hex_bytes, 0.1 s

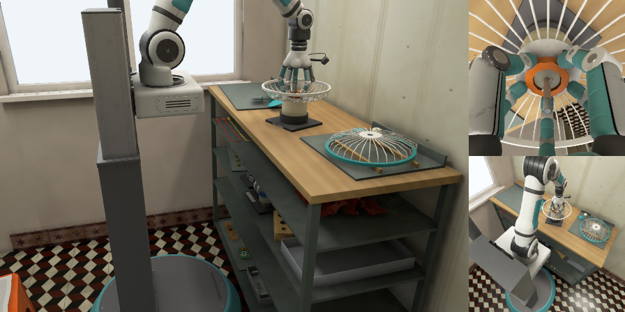R 228 333 1386, 0 100 0, -97 0 -24, 52, tips 0 -33 147, 32 -10 147, 21 29 147, -20 28 147, -33 -10 147. Base. Camera 1359, 0 40 92, 100 0 0

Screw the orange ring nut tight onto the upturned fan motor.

8027FF8087FF80097EC668008447DC79581B7D07B67A87CE8427A67D086981D7D0800800800
